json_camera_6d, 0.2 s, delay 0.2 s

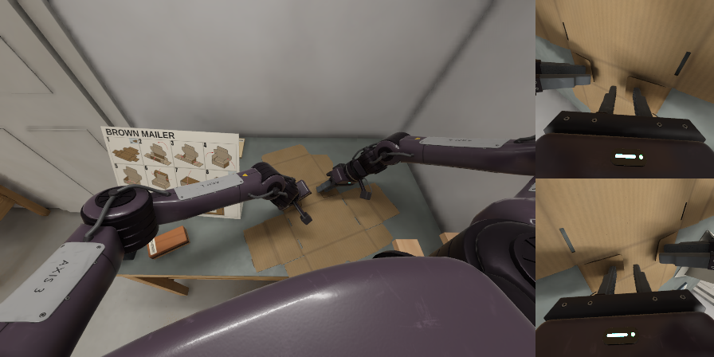R 207 39 758, -52 45 73, -82 -1 -57, 30. L 110 70 735, 33 16 93, -82 54 20, 30. Base. Head -20 54. Camera 673, 0 -58 -81
{"right": {"position": [0.207, 0.039, 0.758], "rotation": [0.249, 0.895, -0.369, -0.818, -0.009, -0.575], "gripper": 0.030}, "left": {"position": [0.110, 0.070, 0.735], "rotation": [0.470, 0.825, -0.315, -0.817, 0.541, 0.198], "gripper": 0.030}, "base": [0.000, 0.000, 0.000], "head": [-0.351, 0.948]}

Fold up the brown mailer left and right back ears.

{"right": {"position": [0.217, 0.023, 0.744], "rotation": [0.256, 0.897, -0.362, -0.832, 0.014, -0.554], "gripper": 0.030}, "left": {"position": [0.100, 0.061, 0.716], "rotation": [0.463, 0.831, -0.310, -0.832, 0.528, 0.173], "gripper": 0.030}, "base": [0.000, 0.000, 0.000], "head": [-0.351, 0.948]}
